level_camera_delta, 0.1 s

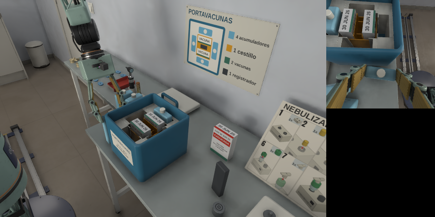R -232 561 728, 20 93 -32, -84 0 -55, 89. Camera 712, -1 59 80, 100 2 0

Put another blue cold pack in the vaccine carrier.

R500483500500500500492
